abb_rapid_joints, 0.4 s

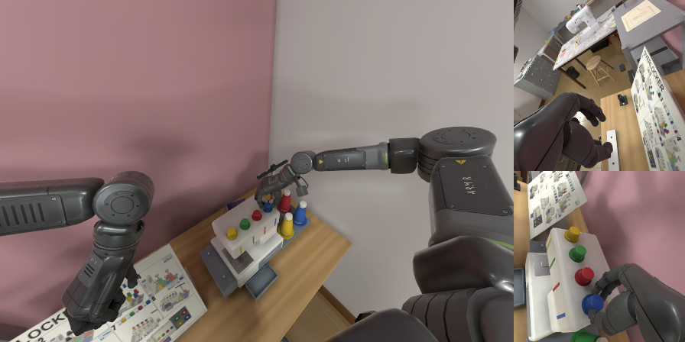R joints 100 56 -121 102 -63 34 139, 448 -207 269, 0 0 -100, 38 92 0, 19, tips 15 29 124, 24 64 125, 6 63 125, -10 43 56, -22 42 51. L joints 109 35 -107 126 123 -105 -141, 254 190 383, 0 0 -100, 66 -75 0, 35, tips 16 -22 124, 24 -71 126, 6 -72 125, -10 -40 66, -22 -40 59. Torso joints 399. Base. Camera 73 -29 781, 72 -26 -64, -33 -94 0
T_ROB_R: MoveAbsJ [100.4,56.2,-121.5,101.7,-63.2,34.4,139.1], vmax, fine, tool0;
T_ROB_R: g_MoveTo 19.1;
T_ROB_R: Set_thumb [14.9,29.4,123.6];
T_ROB_R: Set_index [24.4,63.9,125.2];
T_ROB_R: Set_middle [5.7,63.2,124.8];
T_ROB_R: Set_ring [-9.8,42.6,56.1];
T_ROB_R: Set_little [-21.8,41.5,51.0];
T_ROB_L: MoveAbsJ [109.4,34.9,-107.2,125.7,122.6,-105.5,-140.9], vmax, fine, tool0;
T_ROB_L: g_MoveTo 34.6;
T_ROB_L: Set_thumb [15.6,-22.0,124.0];
T_ROB_L: Set_index [23.9,-71.5,125.5];
T_ROB_L: Set_middle [6.0,-71.8,124.9];
T_ROB_L: Set_ring [-10.2,-40.0,66.0];
T_ROB_L: Set_little [-21.7,-39.5,59.3];
Set_torso [398.9];
Set_base [0.0,0.0,0.0];

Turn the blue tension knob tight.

T_ROB_R: MoveAbsJ [96.6,55.0,-115.6,96.9,-55.8,43.5,123.4], vmax, fine, tool0;
T_ROB_R: g_MoveTo 21.8;
T_ROB_R: Set_thumb [14.8,28.3,123.6];
T_ROB_R: Set_index [24.4,64.9,125.2];
T_ROB_R: Set_middle [5.7,64.3,124.8];
T_ROB_R: Set_ring [-10.0,42.4,55.9];
T_ROB_R: Set_little [-21.4,41.5,51.0];
T_ROB_L: MoveAbsJ [109.4,35.0,-107.2,125.8,122.6,-105.5,-140.9], vmax, fine, tool0;
T_ROB_L: g_MoveTo 34.4;
T_ROB_L: Set_thumb [15.7,-22.2,124.0];
T_ROB_L: Set_index [24.0,-70.7,125.5];
T_ROB_L: Set_middle [5.8,-71.6,124.8];
T_ROB_L: Set_ring [-10.2,-40.0,65.6];
T_ROB_L: Set_little [-21.1,-39.6,58.7];
